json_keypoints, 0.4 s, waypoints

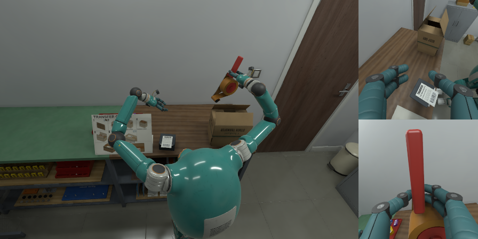R 390 -368 613, 100 -3 -8, -6 -93 -36, 15, tips 0 -17 145, 12 15 146, -12 16 147. L 521 31 354, -1 -77 -64, -100 0 1, 40, tips 0 29 145, 12 -28 146, -12 -28 146. Base. Camera -448 357 1135, 69 -31 -66, -38 -92 4
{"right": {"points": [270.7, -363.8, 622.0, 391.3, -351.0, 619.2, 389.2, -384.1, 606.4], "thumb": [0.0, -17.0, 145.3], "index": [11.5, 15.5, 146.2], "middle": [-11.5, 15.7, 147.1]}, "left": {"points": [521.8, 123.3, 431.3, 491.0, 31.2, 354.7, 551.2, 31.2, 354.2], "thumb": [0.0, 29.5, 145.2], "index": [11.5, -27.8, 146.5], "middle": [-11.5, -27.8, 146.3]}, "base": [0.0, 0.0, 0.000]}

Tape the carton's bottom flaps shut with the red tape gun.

{"right": {"points": [268.1, -370.3, 623.3, 388.1, -363.1, 617.0, 387.1, -382.3, 609.5], "thumb": [0.0, 9.2, 132.5], "index": [11.5, -9.5, 134.2], "middle": [-11.5, -11.3, 132.1]}, "left": {"points": [519.2, 119.5, 432.4, 488.4, 27.7, 355.4, 548.8, 27.6, 355.0], "thumb": [0.0, 29.4, 145.2], "index": [11.5, -27.9, 146.4], "middle": [-11.5, -27.9, 146.3]}, "base": [-13.4, -51.2, -0.126]}
